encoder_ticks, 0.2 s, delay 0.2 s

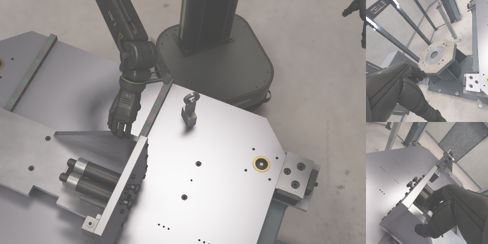R joints 40 75 -46 81 49 -58 55, 527 -580 281, 2 0 -100, 74 -68 1, 38, tips 12 15 104, 18 65 105, 3 66 105, -10 66 102, -23 67 92. L joints 105 19 -93 93 -112 81 -104, 569 -2 468, 0 0 -100, -100 0 0, 81, tips 13 10 103, 18 -89 104, 3 -90 105, -11 -90 102, -24 -88 86. Torso joints 799. Camera 1144 -798 1564, -40 24 -89, 40 91 7
2507,2897,1528,2966,2607,1385,2671,38,12,15,104,18,65,105,3,66,105,-10,66,102,-23,67,92,3243,2269,986,3110,777,2969,868,81,13,10,103,18,-89,104,3,-90,105,-11,-90,102,-24,-88,86,799

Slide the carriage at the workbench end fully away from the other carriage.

2489,2814,1518,2855,2559,1432,2673,39,12,14,104,18,65,105,3,66,105,-10,66,102,-23,67,92,3243,2269,987,3111,778,2970,868,81,13,10,103,18,-89,104,3,-90,105,-11,-90,102,-24,-88,86,799
